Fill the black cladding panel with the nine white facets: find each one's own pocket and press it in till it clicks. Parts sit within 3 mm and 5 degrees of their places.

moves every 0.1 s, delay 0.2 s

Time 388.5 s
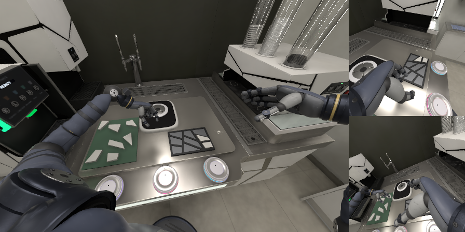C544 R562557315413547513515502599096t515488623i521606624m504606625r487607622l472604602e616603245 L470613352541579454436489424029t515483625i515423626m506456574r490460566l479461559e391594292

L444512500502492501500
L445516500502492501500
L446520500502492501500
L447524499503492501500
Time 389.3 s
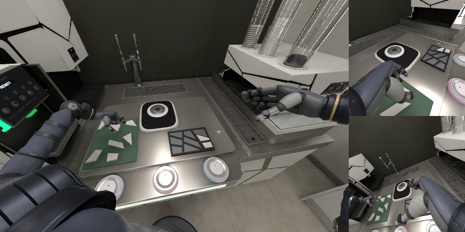C544 R562557315413547513515502599096t515488623i521606624m504606625r487607622l472604602e616603245 L424629353549582472457495410029t515483625i515423626m506456574r490460566l479461559e385600267

L469548499502491500500
L478552499502491500500e510517490
L487546499502493500500
L494533499502495501500
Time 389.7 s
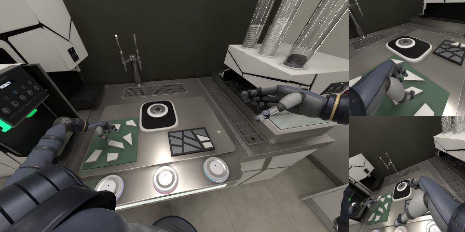C544 R562557315413547513516502599096t515488623i521606624m504606625r487607622l472604602e616603245 L411649353553583481468499405029t515483625i515423626m506456574r490460566l479461559e389607262

L498518500501496501500
hold
hold
hold
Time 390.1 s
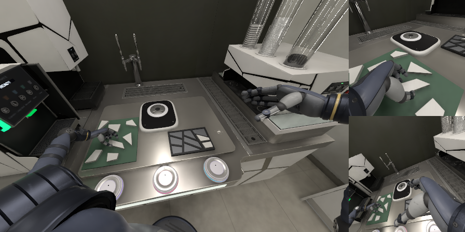C544 R562556315413547513515502599096t515488623i521606624m504606625r487607622l472604602e616603245 L409658353554583485474500403029t515483625i515423626m506456574r490460566l479461559e392611260

hold
L500508500
L500515500t500494500i500505500
L501516500t500493500i500506500
L500512501i500506500
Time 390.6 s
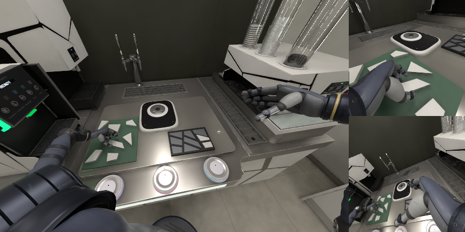C544 R562556315413547513515502599096t515488623i521606624m504606625r487607622l472604602e616603245 L409660353554583485474500404029t515483625i515423626m506456574r490460566l479461559e393612261

L500507500t500495500i500506500
L500504500t499500500i500506500
Lt500498499i500503499
Lt500493498i500507498m500500499r500500499l500500499
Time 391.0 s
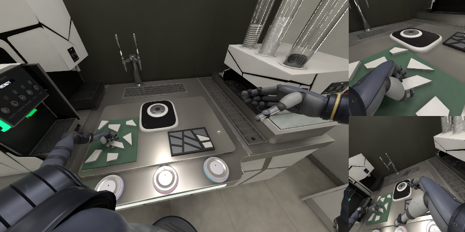C544 R562556315413547513515502599096t515488623i521606624m504606625r487607622l472604602e616603245 L409665353554583485474500404019t516477625i515429626m506456574r490460566l479461559e394613262

Lt501487497i501511497m500500497r500500497l500500497
Lt500487497i501513497l501500497
L499497499m500500497r500500497
L500492500m500500497r500500497l501499498
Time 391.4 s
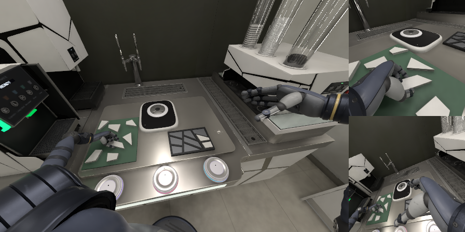C544 R562556315413547513515502599096t515488623i521606624m504606625r487607622l472604602e616603245 L409665353554583485474500404018t516476624i515431625m506456572r490460564l479461557e394613262

L500486500t501487497i502513497m500500497l500500498
L500483500m500500497r500500497l500500498
L500488500m500500497r500500497l500500498
L500495500
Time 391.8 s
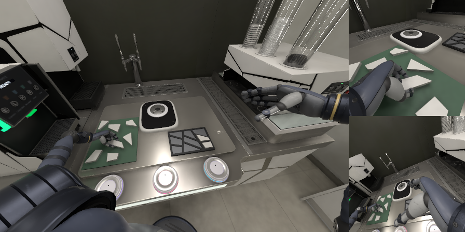C544 R562556315413547513515502599096t515488623i521606624m504606625r487607622l472604602e616603245 L409661352554583485474500403017t515476624i515431625m506456569r490460561l479460555e393612261

Lm500500497r500499497l500499498
hold
L502498500
L511490500m500499498r499499499l500499499
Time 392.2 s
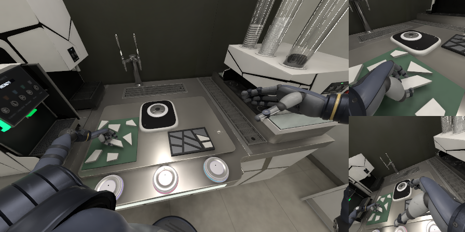C544 R562556315413547513515502599096t515488623i521606624m504606625r487607622l472604602e616603245 L409659353554583485474500403017t515476624i515431625m506456565r491459557l479460552e392611261

L522481501500501500500
L536479502500502499500
L548483502500502499500r500498499
L554488502500502500500
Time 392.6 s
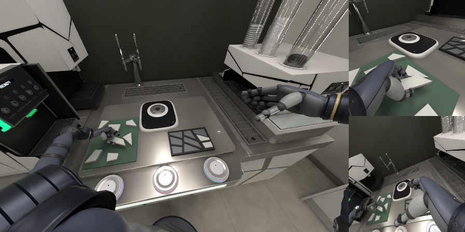C544 R562556315413547513515502599096t515488623i521606624m504606625r487607622l472604602e617603245 L418653353554583484472500404018t515476624i515431625m506455563r490458556l478459551e392611260

L554491502500502500500
L554493502e504503508
L555494502501502499500
L555495502501502499500
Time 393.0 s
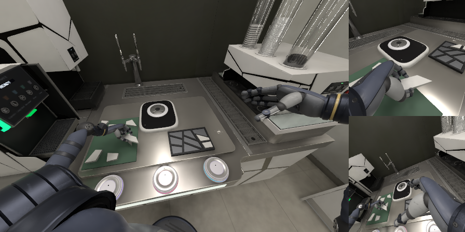C544 R562556315413547513515502599096t515488623i521606624m504606625r487607622l472604602e616603245 L441649354553583483470499405018t515476624i515431625m506455563r490457556l478459551e393612261

L555496502500502499500
L555497503500502500500
L555498503
L555500502500502499500
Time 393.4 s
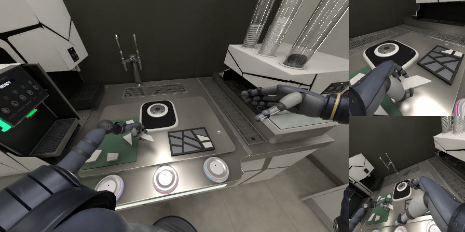C544 R562556315413547513516502599096t515488623i521606624m504606625r487607622l472604602e616603245 L465647355553583481467500406018t515476624i515431625m506455563r490457556l478459551e398616268

L554501502500502499500
L554501502501502500500
L555502502501502500500t502488498e536518517
L555503502
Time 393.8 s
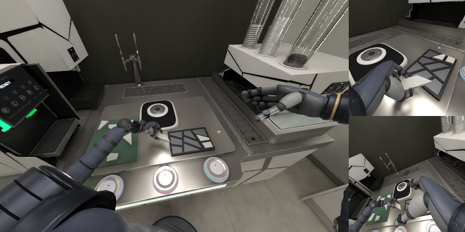C544 R562556315413547513516502599096t515488623i521606624m504606625r487607622l472604602e616603245 L488648355553583480464500407018t515476624i515431625m506455563r490457556l478459551e409622277

L555505502500501499500
L554507502500502500500
L554509502500502500500
L553512502501502500500
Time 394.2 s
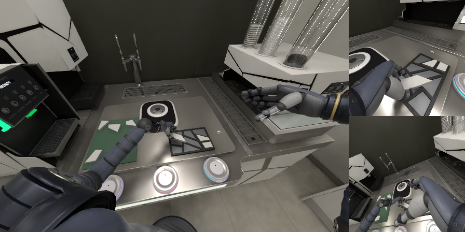C544 R562556315413547513516502599096t515488623i521606624m504606625r487607622l472604602e616603245 L511650356552582478461500408018t515476624i515431625m506455563r490457556l478459551e426628284

L549516502501502500500
L534517501
L518515500500501499500
L506510500
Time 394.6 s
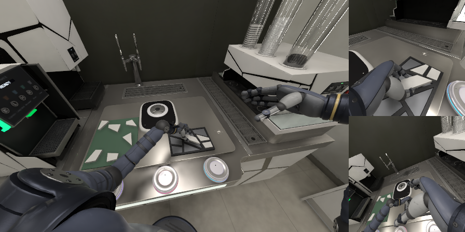C544 R562557315413547513516502599096t515488623i521606624m504606625r487607622l472604602e616603245 L531656357552583477459500409018t516476624i515431625m506455563r490457556l478459551e442631288

hold
hold
hold
L500503500500500501500
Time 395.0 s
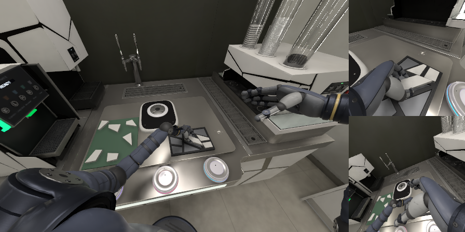C544 R562556315413547513515502599096t515488623i521606624m504606625r487607622l472604602e617603245 L533659357552582477458501409018t516476624i515431625m506455563r490457556l478459551e444631288

L499507500500500502500
L499507500500501502500
L500506500
L500505500
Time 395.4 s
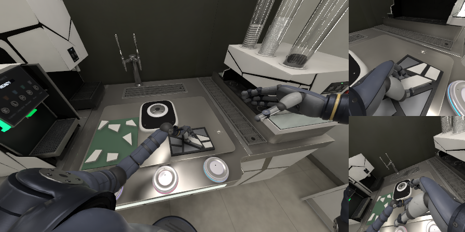C544 R562556315413547513515502599096t515488623i521606624m504606625r487607622l472604602e616603245 L533661357550583476458500409018t516476624i515431625m506455563r490457556l478459551e443631288

L500504500t501490498i501509498
Lt500497499i500503499
L500501500t500501500i500499500
Lt500502500i500498500
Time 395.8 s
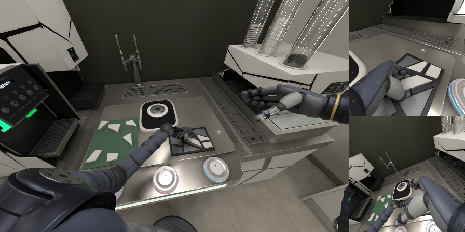C544 R562556315413547513515502599096t515488623i521606624m504606625r487607622l472604602e616603245 L533663357550583476457500409018t515476624i515431625m506455563r490457556l478459551e444631288

Lt500503500i500497500
L500500500500500501500
hold
hold
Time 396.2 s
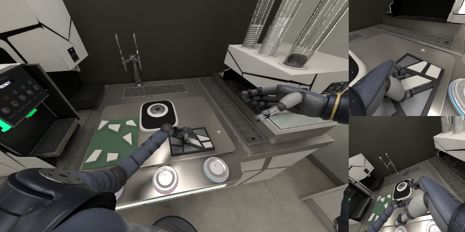C544 R562556315413547513515502599096t515488623i521606624m504606625r487607622l472604602e616603245 L533663357550583476458500409023t515479624i515428625m506455563r490457556l478459551e444631288

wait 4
L499499500
L499494500
L500488500t500495500i500504500m500501511r500503510l501502509
L501488500t500487500i501512500
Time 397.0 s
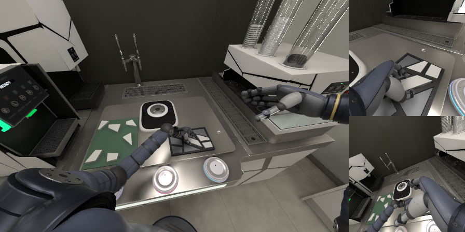C544 R562556315413547513515502599096t515488623i521606624m504606625r487607622l472604602e616603245 L533662357549584476457499409024t515480624i515427625m506455563r490457556l478459551e444631288

L500493500
L500499501t499494500i500506500l500500502
L500502501t500496499i500505499l500500499
L500504500t500498500i500503500l500501500
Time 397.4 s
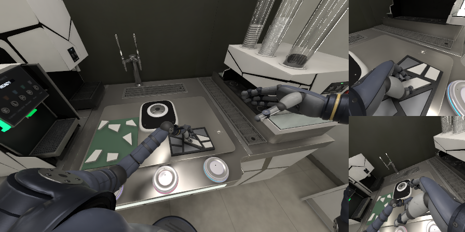C544 R562556315413547513515502599096t515488623i521606624m504606625r487607622l472604602e616603245 L533659357549584476458499409006t515468624i516438625m506456574r490460566l479461560e444631289

L500505499t500498499i500503499l500500499
L500506499t501494498i501506498m500500498r500500498l500500499
L500506499t500501500i500501500m500500501r500500501l500499500
Lt500496499i501503499m500501500r500500499
